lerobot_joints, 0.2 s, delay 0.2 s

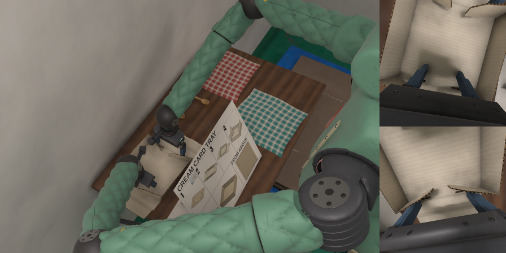R joints 75 27 -120 92 72 -54 -11, 697 -88 29, 0 0 -100, 100 -8 0, 110. L joints 69 33 -113 89 83 -39 -36, 710 75 17, -1 -35 -94, -100 5 0, 70. Torso joints 935. Base. Camera 136 738 1534, 29 -51 -81, -87 -49 -1
{"right_j1.pos": 75.5, "right_j2.pos": 27.4, "right_j3.pos": -120.4, "right_j4.pos": 92.2, "right_j5.pos": 72.2, "right_j6.pos": -54.3, "right_j7.pos": -11.2, "right_grip.pos": 100, "left_j1.pos": 69.2, "left_j2.pos": 33.0, "left_j3.pos": -113.1, "left_j4.pos": 89.4, "left_j5.pos": 82.8, "left_j6.pos": -38.9, "left_j7.pos": -35.7, "left_grip.pos": 64, "t1.pos": 935.3, "forward.pos": 0.0, "left.pos": 0.0, "turn_left.pos": 0.0}

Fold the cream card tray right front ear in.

{"right_j1.pos": 74.8, "right_j2.pos": 24.9, "right_j3.pos": -119.4, "right_j4.pos": 90.9, "right_j5.pos": 72.1, "right_j6.pos": -55.2, "right_j7.pos": -9.9, "right_grip.pos": 100, "left_j1.pos": 68.9, "left_j2.pos": 32.9, "left_j3.pos": -113.4, "left_j4.pos": 89.1, "left_j5.pos": 81.6, "left_j6.pos": -38.2, "left_j7.pos": -35.0, "left_grip.pos": 63, "t1.pos": 935.0, "forward.pos": 0.0, "left.pos": 0.1, "turn_left.pos": 0.0}
